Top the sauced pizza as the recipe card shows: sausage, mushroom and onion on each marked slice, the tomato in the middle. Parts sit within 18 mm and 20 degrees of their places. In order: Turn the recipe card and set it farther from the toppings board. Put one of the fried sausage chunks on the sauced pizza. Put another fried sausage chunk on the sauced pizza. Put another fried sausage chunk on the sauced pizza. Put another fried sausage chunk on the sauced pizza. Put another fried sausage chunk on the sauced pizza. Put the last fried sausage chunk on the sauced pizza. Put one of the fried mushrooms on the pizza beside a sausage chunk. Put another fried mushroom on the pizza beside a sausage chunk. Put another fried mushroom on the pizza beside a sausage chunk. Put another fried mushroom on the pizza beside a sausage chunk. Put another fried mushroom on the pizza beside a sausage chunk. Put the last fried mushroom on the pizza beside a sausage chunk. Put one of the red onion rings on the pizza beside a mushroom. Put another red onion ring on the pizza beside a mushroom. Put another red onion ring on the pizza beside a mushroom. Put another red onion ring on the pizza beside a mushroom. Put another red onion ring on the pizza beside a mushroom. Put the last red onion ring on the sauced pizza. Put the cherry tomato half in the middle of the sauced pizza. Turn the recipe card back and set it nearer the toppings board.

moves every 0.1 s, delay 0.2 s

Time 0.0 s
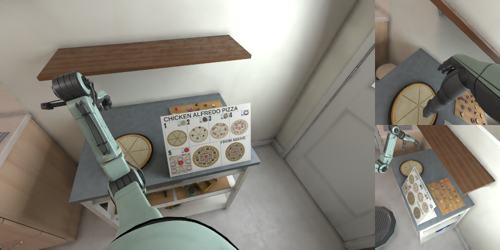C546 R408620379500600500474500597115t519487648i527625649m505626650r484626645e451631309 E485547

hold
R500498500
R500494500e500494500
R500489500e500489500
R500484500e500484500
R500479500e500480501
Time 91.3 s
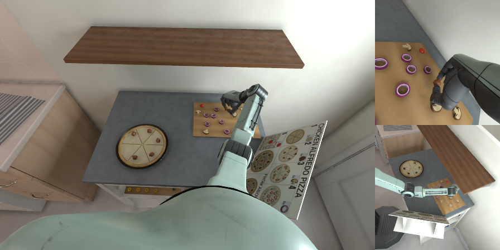C553 R559683420498600503453496588007t523537629i524572631m508552585r487549576e540629317 E526554

hold
R497497500498499499500
R493493498496499498500
R485492494497498499500
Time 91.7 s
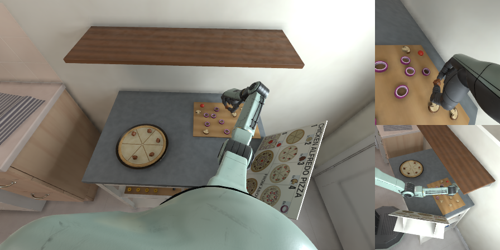C553 R559681420498600503453496588007t523537629i524572631m508552585r487549576e540628317 E526554

R476494490499498500500
R468495485500497500500
R461497482500496500500
R456499481500495500500
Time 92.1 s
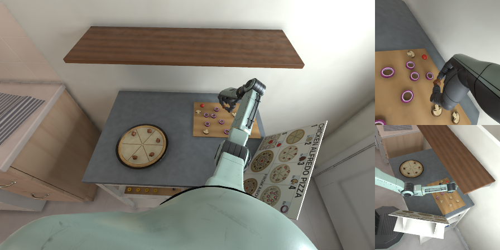C553 R552678417500600500451500587007t523537629i524572631m508552585r487549576e536631316 E526554

R452500480499494500500
R452500479499495501500
R452500479499495501500
R452501479499495501500
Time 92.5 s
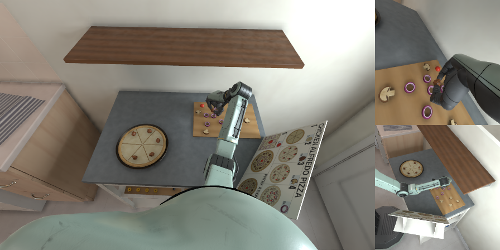C553 R533677409501600500445500583007t523537629i524572631m508552585r487549576e526642308 E526554

R452501479499494501500
R452501479500494501500
R452500479500495500500
R453500479499495500500
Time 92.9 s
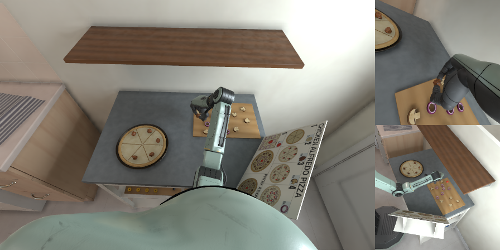C553 R512677400500600500439500579007t523537629i524572631m508552585r487549576e517649300 E526554

R452500479499495501500
R452500479499495501500
R453500479500495501500
R453500479500494501500
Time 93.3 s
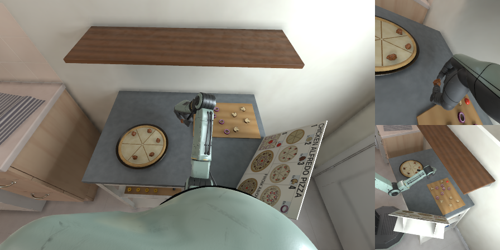C553 R491677390501600500433500574007t523537629i524572631m508552585r487549576e509654293 E526554

R452501479499494501500
R453500479499495500500
R453500479500495500500
R452500479500495501500
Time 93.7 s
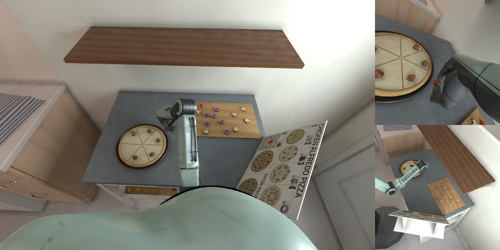C553 R470677381500600500427500568007t523537629i524572631m508552585r487549576e502657287 E526554

R453500479500495501500
R453500479500495501500
R453500479500495501500
R454502480500495501500
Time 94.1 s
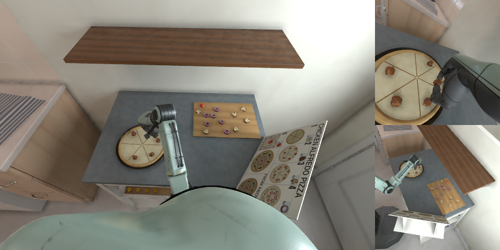C553 R448677372501600500422501563007t523537629i524572631m508552585r487549576e495658283 E526554

R458505481500495501500
R464509484500496501500
R472514488500497500500
R484518493
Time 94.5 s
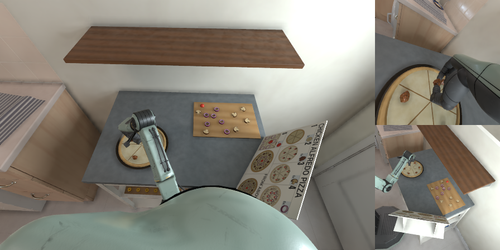C553 R428678363500600500417500556007t523537629i524572631m508552585r487549576e490658280 E526554

R494519497500499501500
R500515499
R501510500
R500506500i500499500
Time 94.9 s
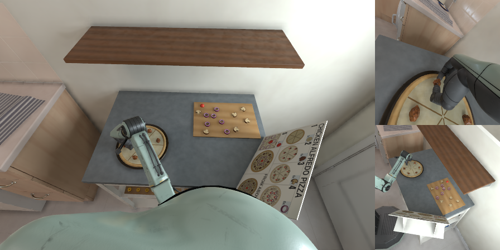C553 R420685359501600500416501554007t523537629i524572631m508552585r487549576e488659277 E526554

R500503500t500499500i500501500
hold
Rt500498500i500501500
Ri500502500
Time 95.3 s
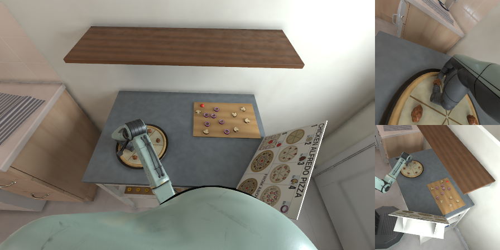C553 R420688359500600500416500554007t523536629i524573631m508552585r487549576e489659276 E526554

Rt500498500i500503500
Rt500499500i499504500m500500502r500500502
Rt500501500m500500503r500500503
R500499500
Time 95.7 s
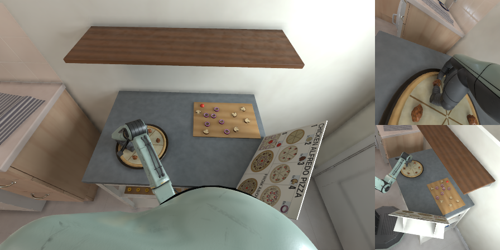C553 R420688359500600500416500554011t522534629i524575631m508552585r487549576e489659276 E526554

R500495500m499500502r500500502
R501489500
R503481501500501500500
R509476504500503500500t500498500i500501499
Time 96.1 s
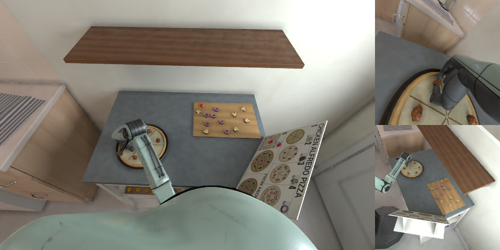C553 R420688359500600500416500554011t522535629i523578631m508552588r487549579e488659276 E526554

R524480509499507500500t500495500i500505499
R538486515499511500500t500494501m500500501
R547493518500513500500t500496500
R550497519500514500500t500498500
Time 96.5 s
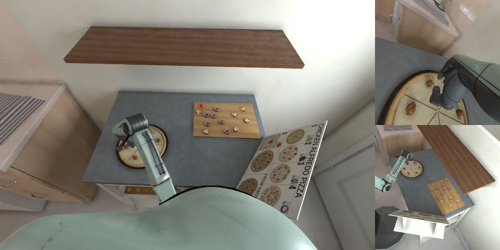C553 R423680360500600500418500557012t522534629i523579630m508552589r487549579e489658279 E526554

R551499519500514499500
R551500520500514499500
R551501520500514499500
R551500520500514499500
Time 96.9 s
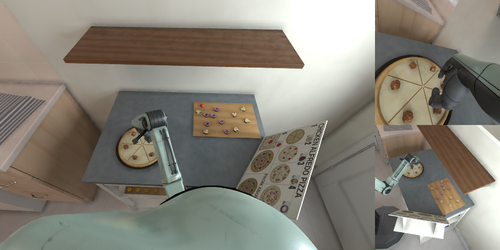C553 R444677368499600500431499572019t522529629i523583630m508552590r487549579e495659278 E526554

R550500520500515499500
R550500520500515499500
R551500519500514499500
R551500519500514499500
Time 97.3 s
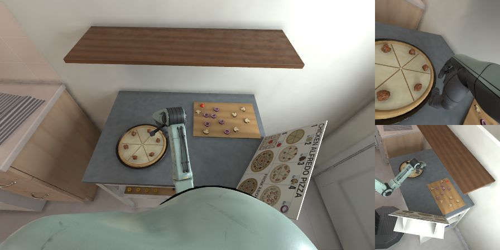C553 R469677378499600500450500587019t522529629i523583630m508552590r487549579e500659279 E526554

R550500520500514499500
R550500520501514499500
R551500520501515499500
R551500520500515499500
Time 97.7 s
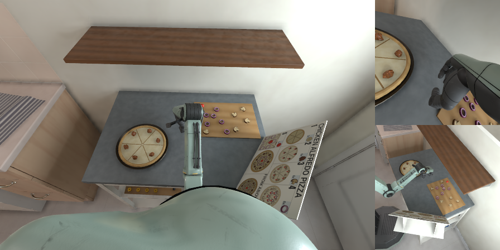C553 R492677387499600499470501595019t522529629i523583630m508552590r487549579e505658283 E526554

R550500520500514499500
R550500520501514499500
R551500520501515499500
R550499520500515499500
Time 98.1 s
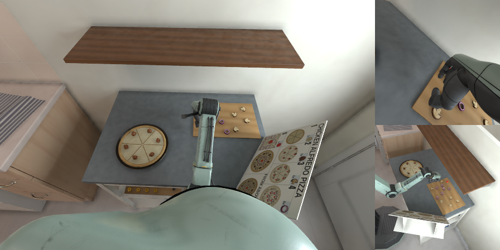C553 R514677395499600499492501600019t522529629i523583630m508552590r487549579e511656289 E526554

R550499520500514499500
R550500520501514499500
R551500520501515499500
R550500520501514499500
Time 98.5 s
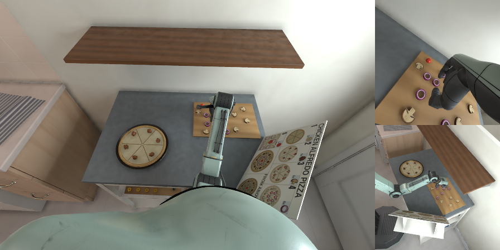C553 R537677404499600499514501599019t522529629i523583630m508552590r487549579e518651297 E526554

R550500520501514499500
R550500519500514499500
R548500519500514499500
R545501518501513498500
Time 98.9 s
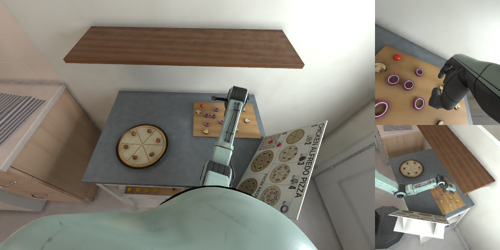C553 R560677413499600499535501594020t522529629i523583630m508552590r487549579e526644306 E526554

R537502516501511498500
R528503513501509499500
R519505508501506499500
R510506504501503499500
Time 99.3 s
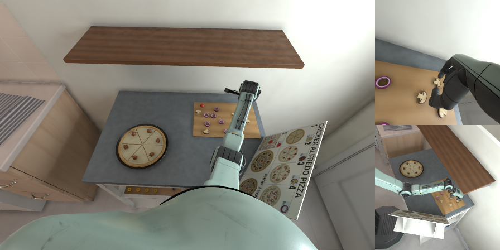C553 R579678420499600499553501585020t522529629i523583630m508552590r487549579e534634315 E526554

R504504502
R500501501
hold
hold
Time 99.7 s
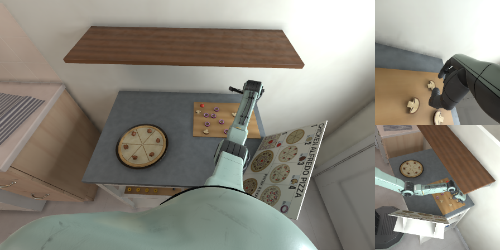C553 R585680423500600500558501582020t522529629i523583630m508552590r487549579e537630317 E526554

R501510503502500499500
R502518505503500498500
R502521503
R501519501501500499500
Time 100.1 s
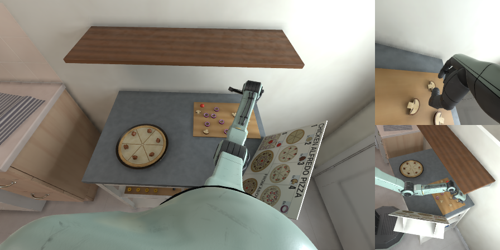C553 R585681424500600501558499582020t522529629i523583630m508552590r487549579e536630317 E526554

R500514500
R499508500
R500503500
hold
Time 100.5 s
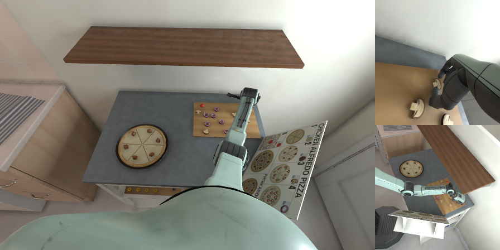C553 R586690424502600502558497582020t522529629i523583630m508552590r487549579e536630317 E526554

hold
Rt500502500i500499500
Rt500505500i500495500
hold
Ri500495500
Ri501495500
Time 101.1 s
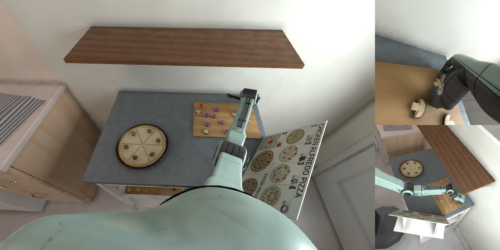C553 R586690424502600503558497582017t522531628i523582630m508552590r487549579e536631317 E526554

Rt500497500i500499500
Rt500500499i500498499m500500498r500500499
Rm500500496r500500496
Rt500503500
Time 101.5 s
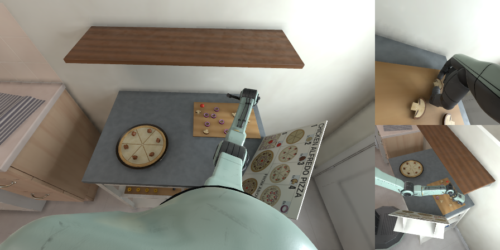C553 R586690424502600503558497582013t522533628i524577631m508552590r487549579e536631317 E526554

R500497500i500498500m500500496r500500496
R500493500m501500496r500500497
R500488501t500502499i500497499r500501497
R500483500t500503499m500500497r500501497
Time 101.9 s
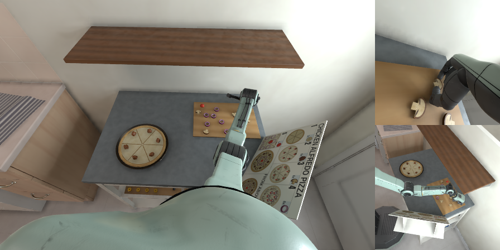C553 R586690424502600503558497582012t522533628i523577630m508552585r487549575e536631317 E526554

R500481500i501496499m500501497
R500484500
R500490501
hold
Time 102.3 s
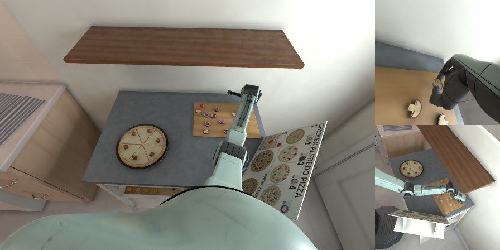C553 R586683424502600503558496582012t523534629i523577630m508552581r487550571e536631317 E526554

R500500500
hold
hold
R498496499498499501500
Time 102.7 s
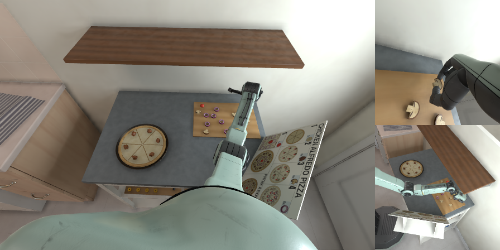C553 R586681424502600503558497582012t523534629i524576630m508553580r487550571e536630317 E526554

R494493498497499502500
R486492496498498502500
R477494492499497501500
R467495488500495500500
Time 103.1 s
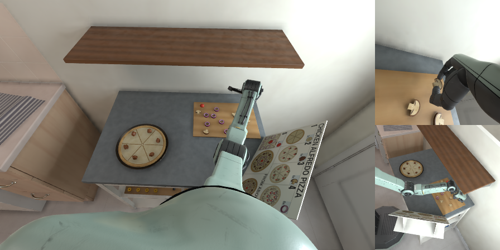C553 R584679424500600500557500582012t523534629i524576630m508553580r487550571e536630318 E526554

R459496485500494500500
R454498483499493500500
R452500483499493500500
R451501482499493501500
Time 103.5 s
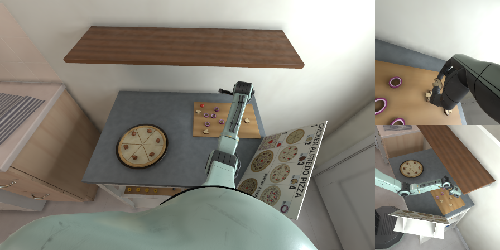C553 R568677418500600500550499587012t523534629i524576630m508553580r487550571e529638312 E526554

R451501482499492501500
R451500482500492501500
R450500483500493501500
R450500483499493500500
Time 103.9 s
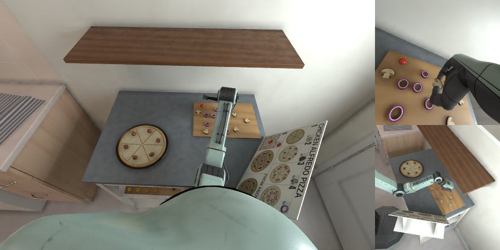C553 R547677410501600500540499592012t523534629i524576630m508553580r487550571e520647303 E526554

R450501482499493500500
R451501482499493501500
R451500482499492501500
R450500483499492501500
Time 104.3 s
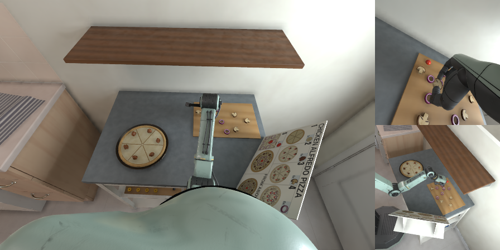C553 R525677402501600501530499595012t523534629i524576630m508553580r487550571e511653294 E526554

R450501483499493501500
R450500483500493501500
R451500482500492501500
R451500482499492500500
